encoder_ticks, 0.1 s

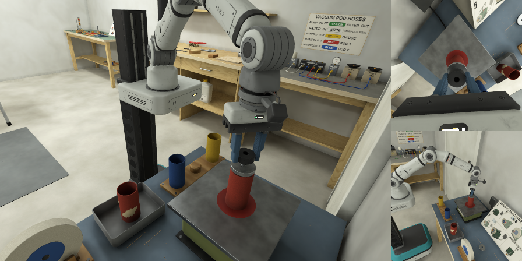R joints 29 49 64 0 66 -168, 656 -332 272, 1 0 -100, -66 -75 0, 39. Torso joints 582. Base. Camera 791 -710 549, -51 70 -50, 79 61 5
2381,2605,2780,2051,2804,139,39,582,0,0,2048

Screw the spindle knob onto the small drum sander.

2381,2608,2782,2051,2799,139,30,582,0,0,2048
